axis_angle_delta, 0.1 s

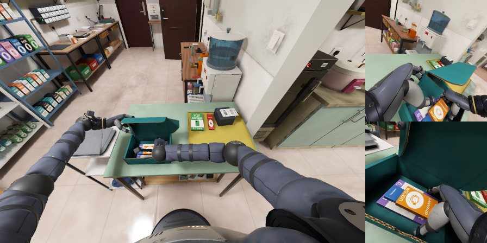R 507 97 817, 6 20 -98, 99 -10 4, 96, tips 15 -10 122, 24 106 124, 6 107 125, -10 40 66, -22 39 60. L 588 202 966, -38 -79 -47, -90 44 -2, 43, tips 14 -14 124, 24 -78 125, 6 -66 125, -10 -40 66, -22 -39 60. Base. Head -8 48. Camera 124 -11 1488, 67 -9 -74, -13 -99 0

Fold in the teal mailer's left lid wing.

right position: -0.1 -0.1 -1.4; rotation: 0.06 0.99 0.16 1.3; gripper: 8.7; thumb: 0.0 0.2 0.0; index: 0.0 0.0 0.0; middle: 0.0 -0.3 0.2; ring: 0.0 0.1 -0.1; little: 0.0 0.0 0.0
left position: 0.5 -0.2 -0.2; rotation: 0.02 0.14 0.99 3.5; gripper: 0.0; thumb: 0.4 -3.8 -1.1; index: -0.2 1.8 -0.4; middle: 0.0 1.3 -0.7; ring: 0.0 0.0 -0.3; little: 0.1 -0.1 -0.2
base: 0.0 0.0 0.0
head: 0.1 0.0
